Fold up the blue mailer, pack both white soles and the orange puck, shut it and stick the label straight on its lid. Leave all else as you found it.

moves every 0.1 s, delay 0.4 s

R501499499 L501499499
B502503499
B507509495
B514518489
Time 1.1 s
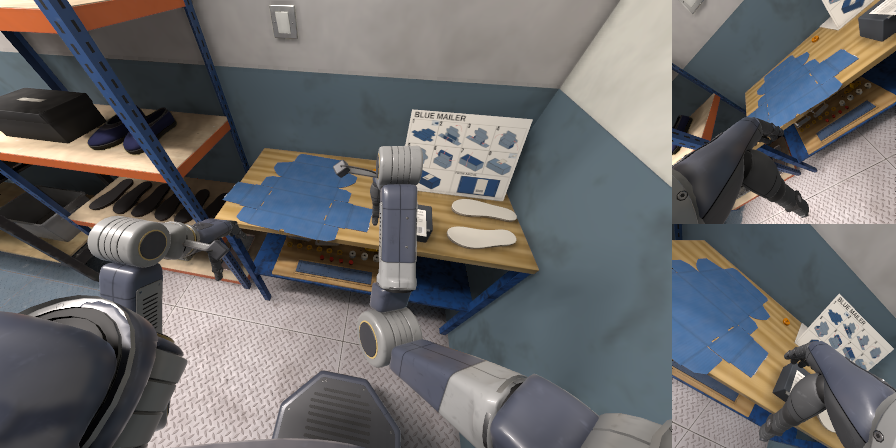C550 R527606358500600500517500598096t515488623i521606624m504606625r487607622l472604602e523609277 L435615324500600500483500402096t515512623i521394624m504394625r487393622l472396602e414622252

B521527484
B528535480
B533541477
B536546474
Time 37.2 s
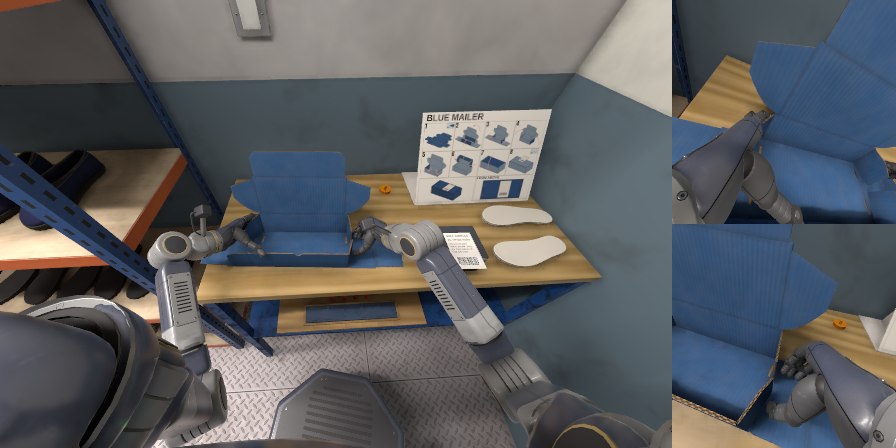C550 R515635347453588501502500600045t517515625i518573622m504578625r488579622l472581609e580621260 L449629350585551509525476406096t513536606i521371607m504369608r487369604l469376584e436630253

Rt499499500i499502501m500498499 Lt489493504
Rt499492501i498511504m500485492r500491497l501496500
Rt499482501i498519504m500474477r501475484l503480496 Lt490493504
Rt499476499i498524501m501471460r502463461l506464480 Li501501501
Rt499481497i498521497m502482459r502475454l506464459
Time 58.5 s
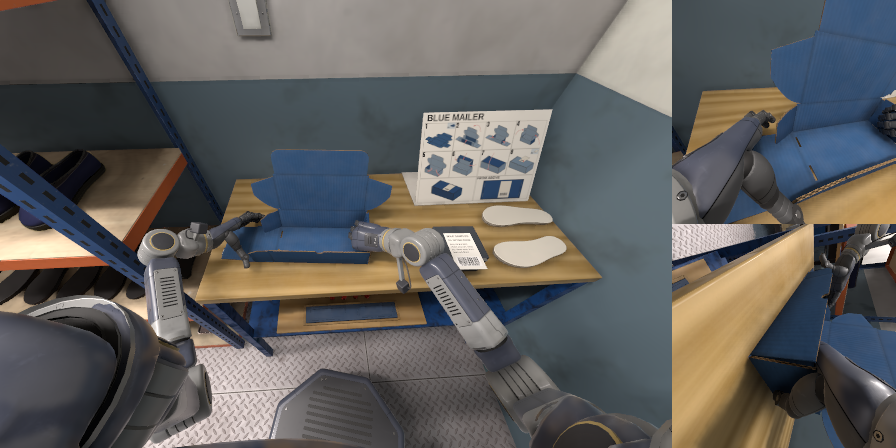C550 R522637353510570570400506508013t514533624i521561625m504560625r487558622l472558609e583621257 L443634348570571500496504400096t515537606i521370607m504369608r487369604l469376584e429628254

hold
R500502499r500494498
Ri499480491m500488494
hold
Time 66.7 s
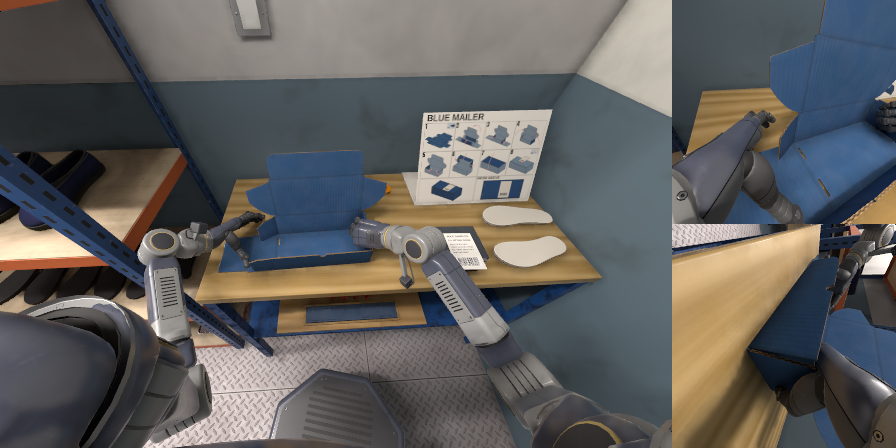C550 R522636357508565576400509503004t515540621i521559623m504559624r487560622l472561609e584620258 L442634348570571500496504400096t515537606i521370607m504369608r487369604l469376584e429628254

R499500500
hold
hold
R500501500
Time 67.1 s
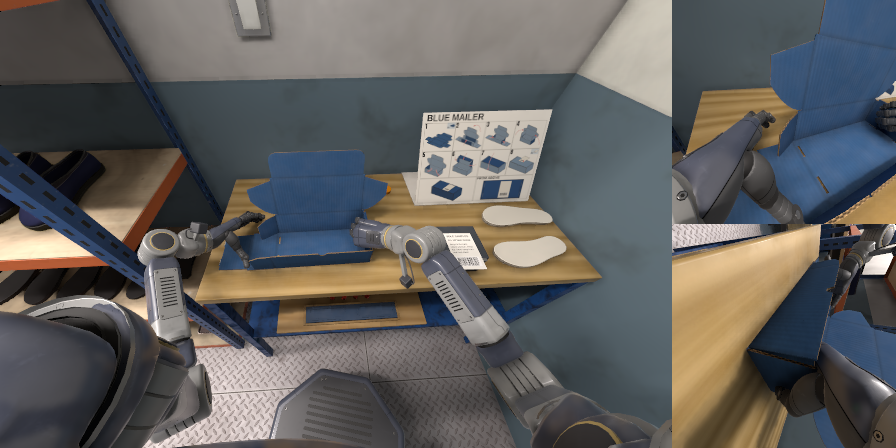C550 R522636357508565575400509503004t515539622i519558623m504558624r487558621l472558609e584620258 L442634348570571500496504400096t515537606i521370607m504369608r487369604l469376584e429628254

R500502500
R500506500
R499511500
R499515500t506532481m500490495r501495498
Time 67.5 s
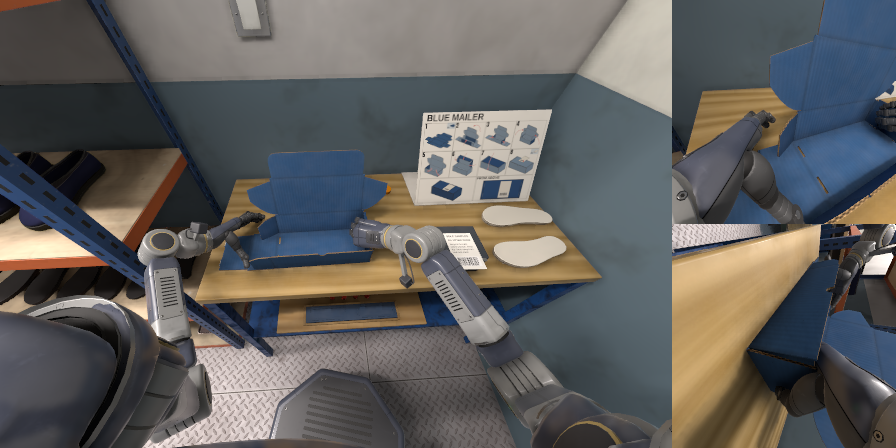C550 R522636357508565575400509503004t515539622i519558623m504558624r487558621l472558609e584620258 L442634348570571500496504400096t515537606i521370607m504369608r487369604l469376584e429628254

R500519501501499500500
R500520501
R500521501
hold
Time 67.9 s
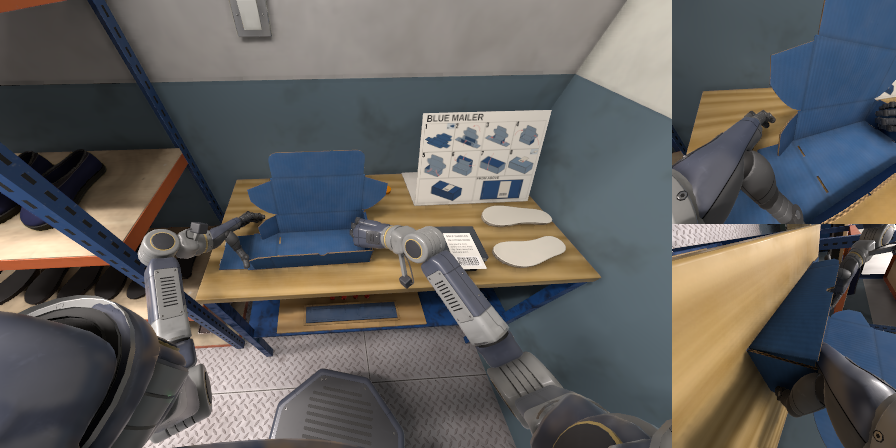C550 R522637357508565575400508503004t514539622i519557623m504558624r487558621l472558609e584620259 L442634348570571500496504400096t515537606i521370607m504369608r487369604l469376584e429628255

hold
Rt506527487i501488496m501492497r501496499
R500521501t505520492i502492498m501494498r501497499
R500523501t505516494i502494498m501495498
R500526502t504513495i501495498m500496498r500498499
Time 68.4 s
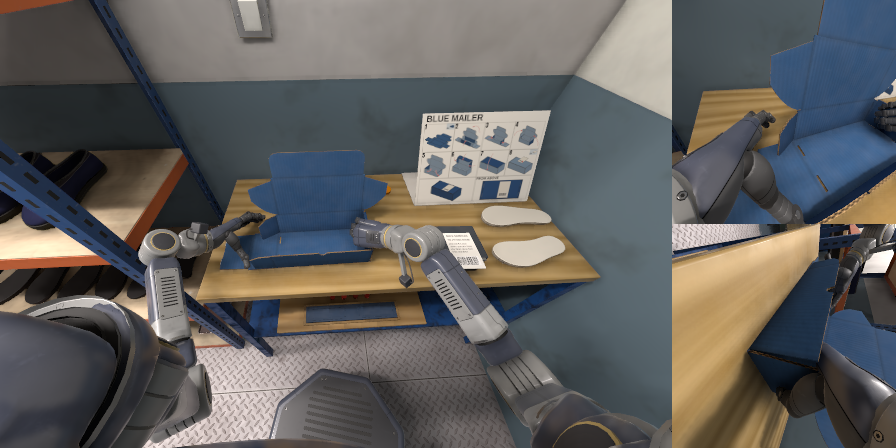C550 R522637358508566574400508503004t513539621i519557623m504558624r487558621l472558609e584620260 L443635349570571500496504400096t515537606i521370607m504369608r487369604l469376584e429628256

R500527502t504511496i500497499m500496499
R501529502t504510497i500498499m500497499r500499500
R501532503t505509498
R501502503500500500500t505508498i500499500
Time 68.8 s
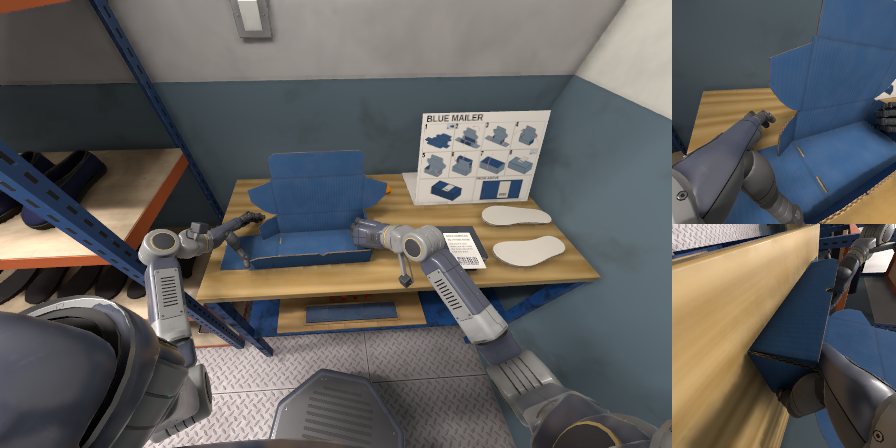C550 R522637358508567574400508503005t512538622i521557624m504558624r488558621l472558609e584620260 L443634349570571500496504400096t515537606i521370607m504369608r487369604l469376584e429628256

R501502503500500500500
Rm500497499
R501501498t502510497i500496499m500496499l500498500
Rr500498499
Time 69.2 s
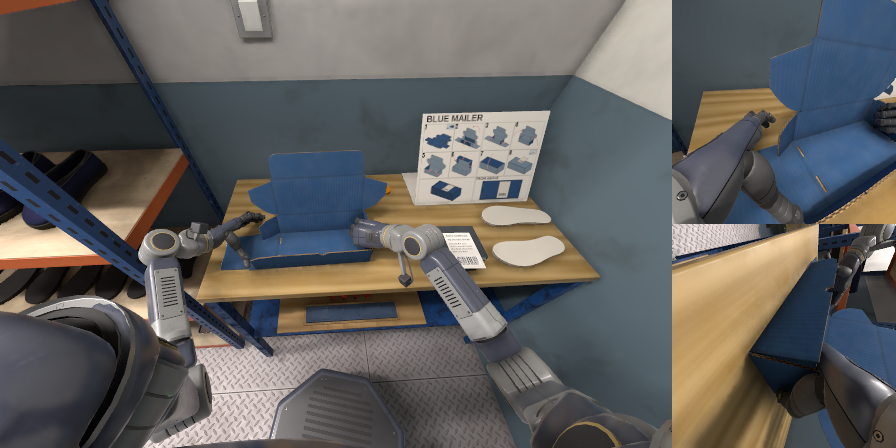C550 R522638358508569572400508503006t512537622i521558623m504558624r488558621l472558609e584620262 L443634349570571500496505400096t515537606i521370607m504369608r487369604l469376584e429628256

Rt502509497
Ri500497499 L497497500493498496500
Ri500498499r500499500 L491491501483495490500
Rt502508497 L494487503477493487500
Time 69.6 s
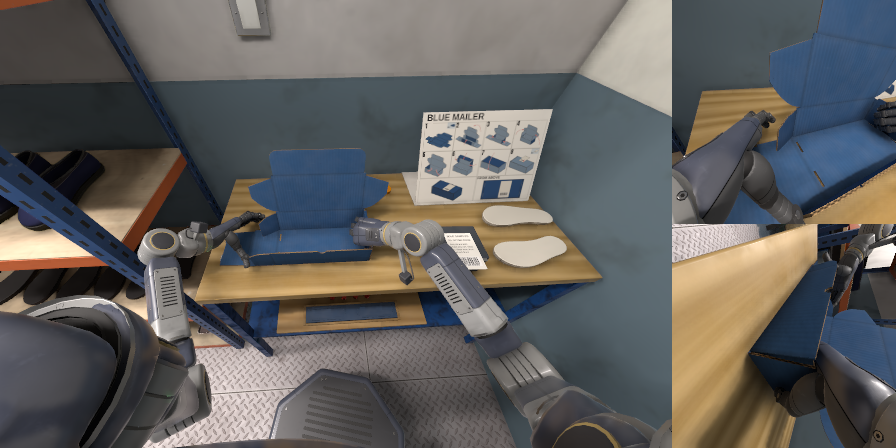C550 R522637357509571570400509504006t514537622i521558624m504558625r488558622l472558609e584618261 L442634348570571500496504400096t515537606i521370607m504369608r487369604l469376584e429628254

Rt502508498 L504486504476492487500
L521490504483491490500
Rm500497499 L537497504493491494500
Ri500498500 L543501503500492497500
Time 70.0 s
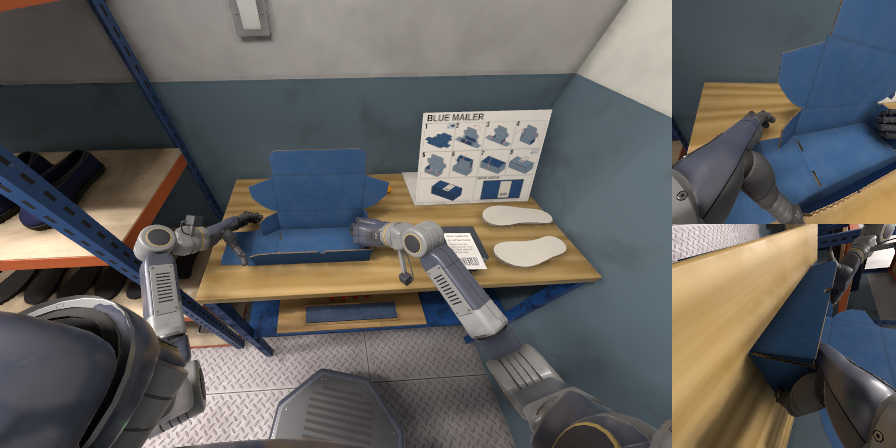C550 R522637357509570570400509504006t514537623i521558624m504558625r487558621l472557609e584619261 L441632348575566494499492400096t515537606i521370607m504369608r487369604l469376584e424626257

L538502501503493499500
L525504499505495500500
L512505497508497501500
L504504497507498501500
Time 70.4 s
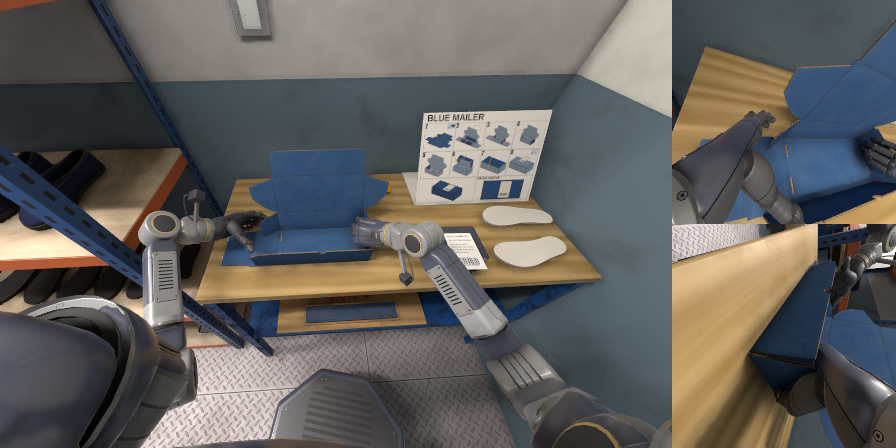C550 R523637357509570570400509504006t514537623i521558624m504558625r487558622l472557609e584619261 L449628350585551490508467406096t515537606i521370607m504369608r487369604l469376584e423626260

L502502498503499501500
Lt499500500
hold
Rt501507498 Lt498498502m500502502r500501501l501502503
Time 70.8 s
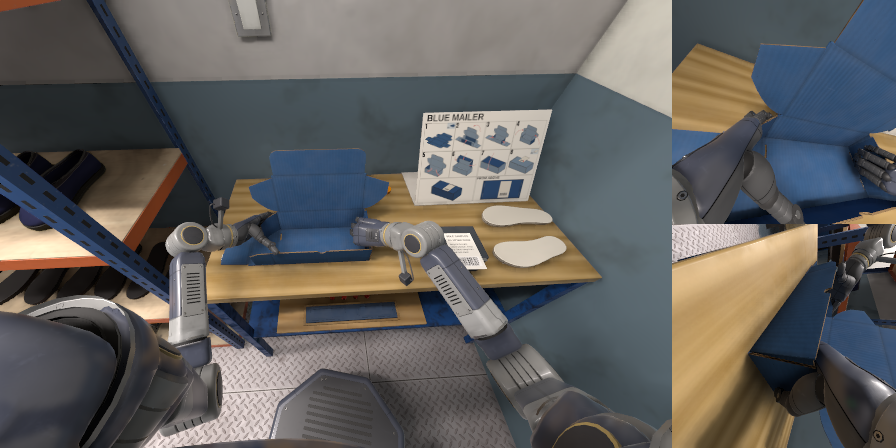C550 R522637357509570570400509504006t514537623i521558624m504558625r487558622l472557609e584619261 L460630350586551500516474405096t515537606i521370607m504369608r487369604l469376584e435630255

R500500500t501503499i500499500m500499500 L501501499501500500500t498491508m500510508r500510508l502509510
R500496499t500499500i500501500m500501500r500501500 L501502499503500500500t499487510m500512510r500512510l502510510
R499495502505496501500t500498500i500502500m500502500r500502500l500502500 Lm500511508r500511509l501504505
R497496506508493501500t500497500i500503500m500503500r500503500l500504500 Lt496488509m500499498r500502501l501503502
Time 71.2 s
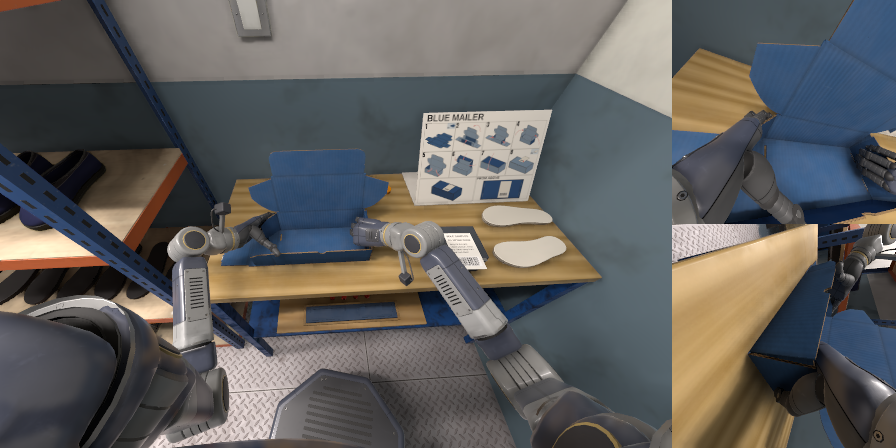C550 R522637357509570571400509504006t514537623i521558624m504558625r487558622l472557609e584619261 L460630350586552502517477404096t517537606i521370607m504369608r487369604l469376584e437630254

R497497508507494500500t500498500i500503500m500503500r500504500l500504500 L502502499t494490508i500501501m500503500r500502501l500499499
R498499508 Lt494494504i500504503m500506502
R499499506 L502502500502500501500t493491503i499507504m500509504
R499500503 Lt493488505i499508504m501510504r501504502
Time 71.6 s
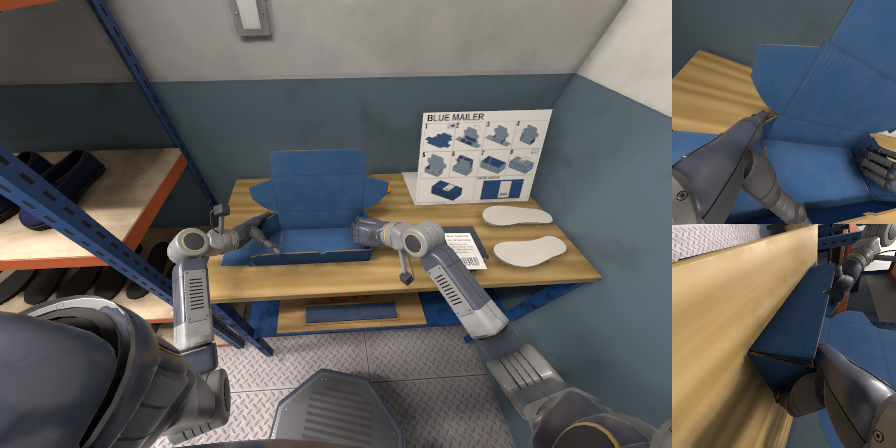C550 R522637357507569572400508502010t514534623i521559625m504559625r487559622l472557609e584619261 L460630350586551503517478404096t521534609i521370607m504376615r487379613l471385594e437630253

hold
Rt499501499 Lt493487507i500505503m501510504l500500499
hold
Ri500499499 Lr501503501
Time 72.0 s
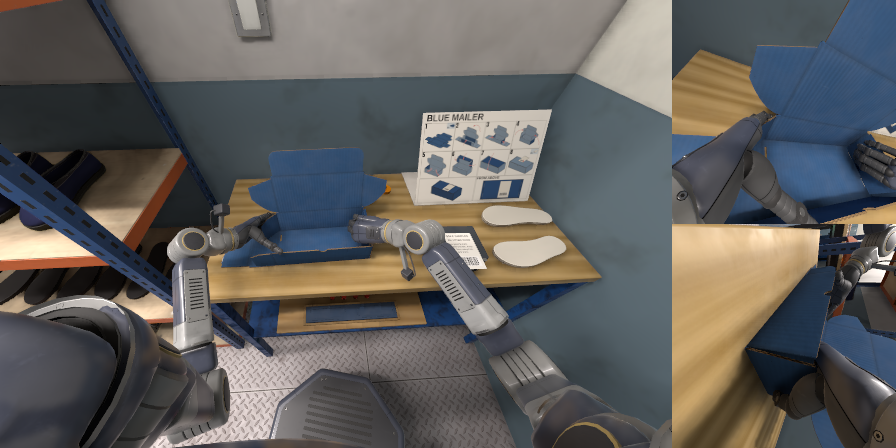C550 R521636360503565576400508497016t515532624i521563625m504562625r487563622l472561609e585618262 L460630350585552503517478404096t523532611i521374610m503376615r486378613l472385595e437630253

Lt492489506i500502502m501509504r501503501l499499499
Rt500502500 L504504498t492488505i500503502m501510504l499500500
Ri500498500 Lt491487506i500504503m501511505r501502501l499500500
Lt490486506i500504503m500512505l500501500
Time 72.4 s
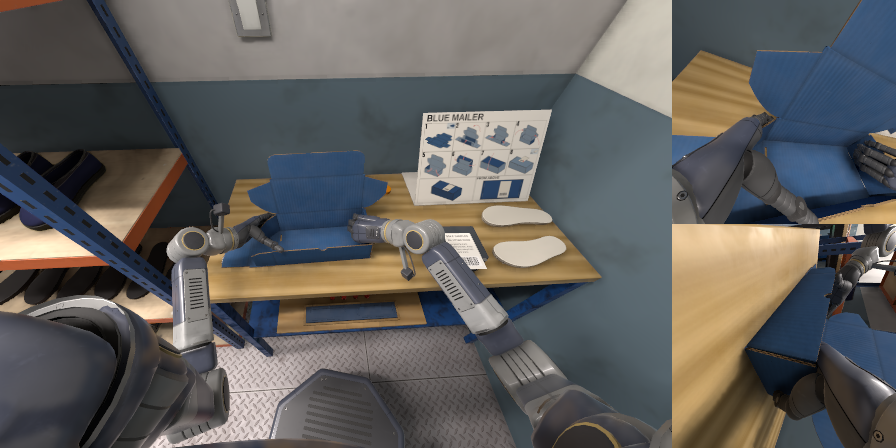C550 R521636361503565576400508497016t514532623i521563625m504562625r487563622l472561609e585618262 L460630350586552503517478404096t524526615i520380613m503378616r486380613l472387596e437630254

Lt490486506i500504503
Lt490486506i500504502m500512504l499500500
Ll499499499
R500500500500500500500
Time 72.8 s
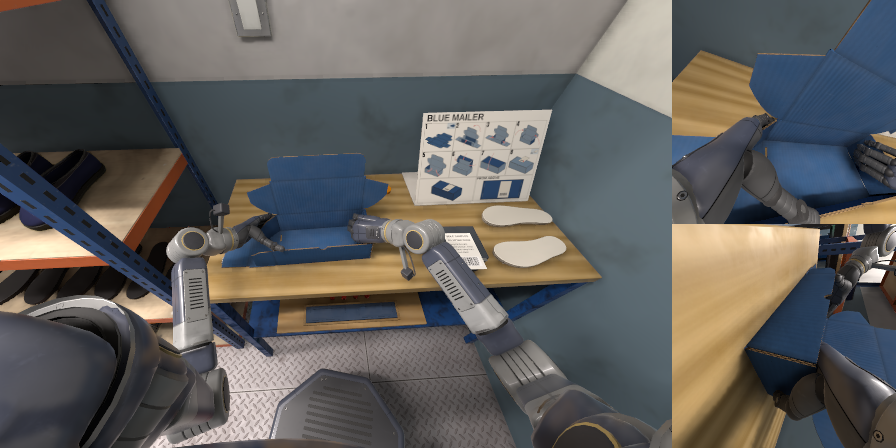C550 R521636361503565576400508497016t514532623i521563624m504562625r487563622l472561609e585618262 L460630350586552503517478404096t527524616i520382615m504380618r487381614l472389598e437630254

R502499501497499501500 Lt490486505r500501501
R503497503495498501500t500502500
R502497504497498500500 Lt489489504r500501501
R501499504i499498500 Lt488491503i500499500m500507502r500502501
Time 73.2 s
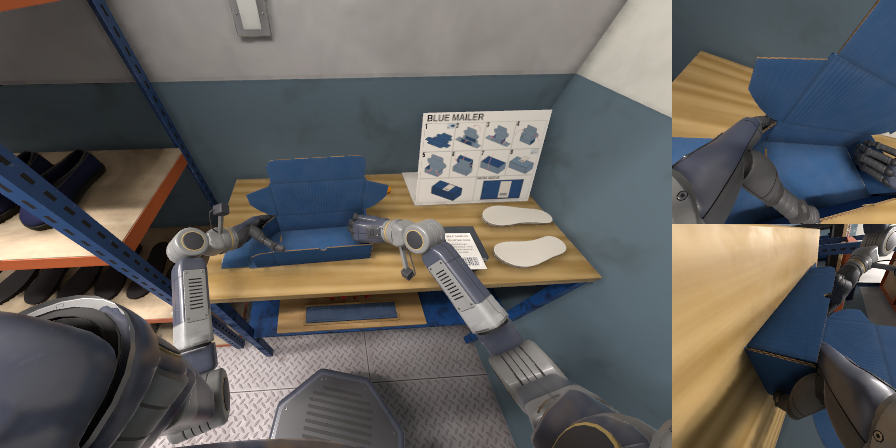C550 R521636361503565576400508497015t514532623i521563625m504562625r487563622l472561609e585618262 L460630350586552504517478404096t527522617i520385617m504383620r487381614l472392600e437630254

Lt488493502i500498499
R500499500t500501499 Lt488495502i500497499m500506502
Rt500500499i500498499 Lt488497501m500505502
Lt488498501i501497499r500501500
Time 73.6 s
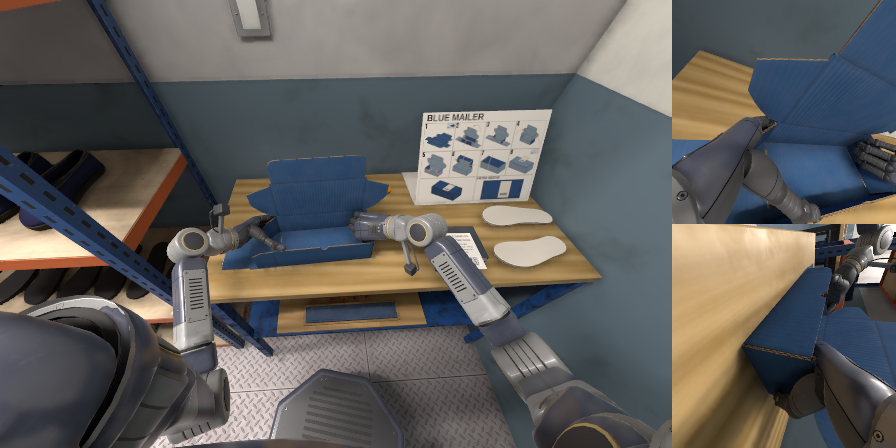C550 R522636362501569573400507494014t514533623i521563625m504562625r487563622l472561609e586615265 L460630350586552503517478404096t528521618i520387618m504385620r487382615l472393601e437630253

Lt488499500
Lt488499500i500498499m500504502r501500500
Lt488500499i500498498m500504501r500499500
R501499498 Li500498499
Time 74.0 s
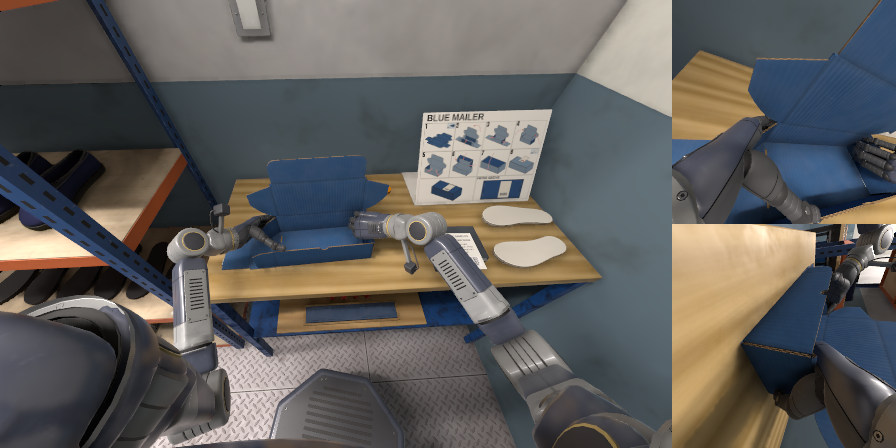C550 R522636362501569573400507494014t514533623i521562625m504562625r487563622l472561609e586615266 L460630350586552503517478404096t528522617i520384617m504384621r487383615l472393601e437630253

Rt500500501 Lt489498501i500499500m500505501r500501500
Ri501499500 L500502499t490492504i500503502m500507502r500502501
Lt490486506i500507503m500509502r500502501
Lt490486506
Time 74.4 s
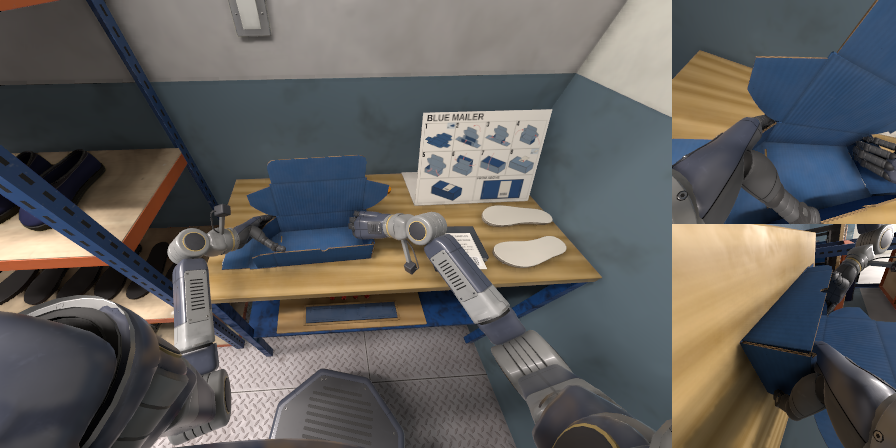C550 R522636362501569573400507494014t514533623i521562624m504562625r487563622l472561609e586615266 L460630350585552504517478404096t527524616i521381615m504384621r488382615l472393600e437630253

Lt489485506i500505503m500510503r500502501l499500500
Lt489487505
Rt501501501i499502501m500497501r500496500l500496500 Lt488489504i500501501
R501500498t501503501m500495500r500495500l500494500 Lt487493503i500499500m499508503
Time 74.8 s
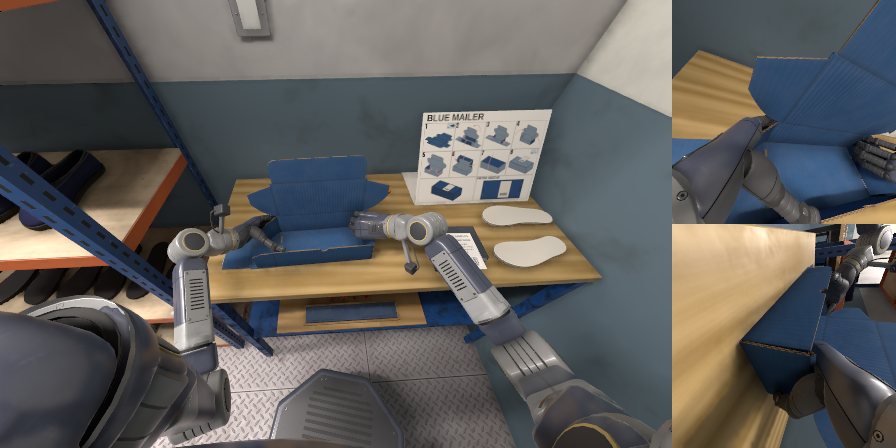C550 R522635362501569573400507494015t514532624i522562625m504562625r487563622l472561609e586615266 L460630350586551503517478404096t527522616i521385617m505384621r488382615l472393600e437630253

R502501498m500495500r500495500l500494500 Lt487496502i500498499m499507502l500499499
R502501498500499500500t501501500i500499500m500498499r500496500l500498500 Lt487498501i500497499m500506502
Rt502515495i500492498m501495498l500503500 Lt487499501i500497499r500499500
R501501499t504530486i499483494m501491495r501496498 Lt487499500i500498499
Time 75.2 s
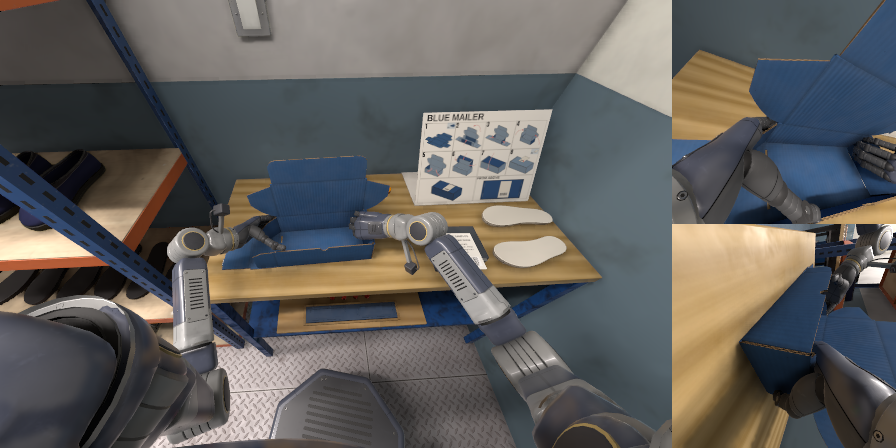C550 R522635362501569573400507494015t514532624i521563625m504561626r487561622l472559610e586615266 L460630350586551503517478404096t529521618i521387619m505386622r488384616l472395602e437630253

Rt506540477i499479491m501488494r501494497 Lt487499500i500499499m499505501
R499501499t505536479r501493497 Li500499499r500501500
Rt505537479i499483493m500488495r501494498l500498500 Lt487499500
R499501498
